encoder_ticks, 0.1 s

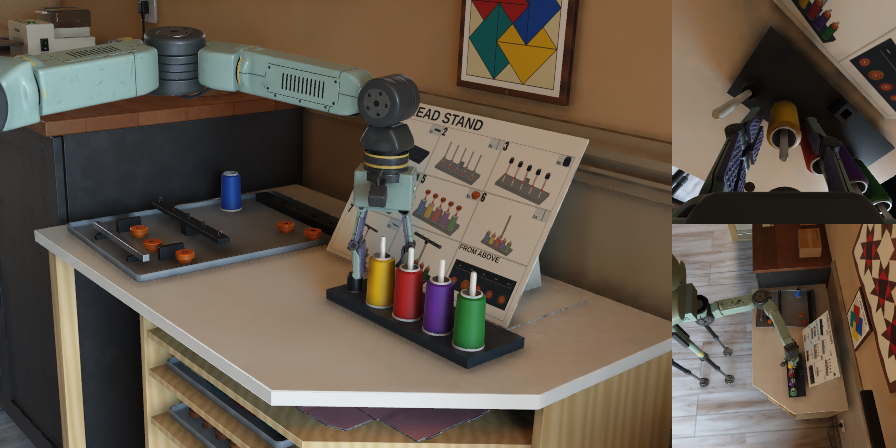R joints -8 95 95 84 84 85 70, 708 -323 77, 0 0 -100, 56 -83 0, 54. Torso joints 603. Base. Camera -231 -1182 538, 67 68 -30, 72 -69 2
1956,3130,3134,3009,3009,3018,2842,54,603,0,0,2048

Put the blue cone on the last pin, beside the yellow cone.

1955,3136,3129,3010,3004,3022,2842,54,603,0,0,2048
